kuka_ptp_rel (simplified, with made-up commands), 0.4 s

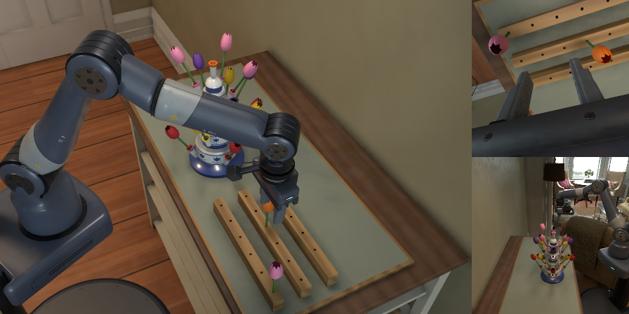R joints 61 42 62 4 77 -39, 335 -457 260, 5 6 -100, 39 92 7, 46. Torso joints 549. Base. Camera -223 -837 1075, 54 47 -70, 65 -76 0

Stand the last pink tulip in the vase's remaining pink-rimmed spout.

PTP_REL {A1 5.24, A2 6.90, A3 -1.55, A4 -3.11, A5 -6.24, A6 -3.51}
